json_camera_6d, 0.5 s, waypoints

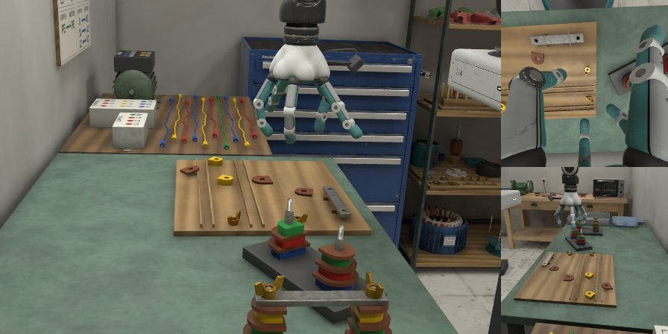R 81 -68 1080, -3 95 30, -78 17 -61, 86, tips 0 -57 147, 109 -36 132, 28 38 147, -29 39 147, -113 -36 129. Base. Camera 451, 4 -95 -31
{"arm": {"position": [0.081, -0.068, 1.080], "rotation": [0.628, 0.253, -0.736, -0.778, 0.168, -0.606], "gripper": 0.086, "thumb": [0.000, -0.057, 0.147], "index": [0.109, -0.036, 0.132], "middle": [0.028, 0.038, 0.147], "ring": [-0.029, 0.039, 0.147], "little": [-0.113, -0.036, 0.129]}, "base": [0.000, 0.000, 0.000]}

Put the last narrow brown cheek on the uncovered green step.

{"arm": {"position": [0.056, -0.094, 1.207], "rotation": [0.954, 0.125, -0.272, -0.297, 0.290, -0.910], "gripper": 0.056, "thumb": [0.000, -0.037, 0.146], "index": [0.113, -0.037, 0.129], "middle": [0.020, 0.027, 0.147], "ring": [-0.020, 0.028, 0.146], "little": [-0.113, -0.036, 0.129]}, "base": [0.000, 0.000, 0.000]}
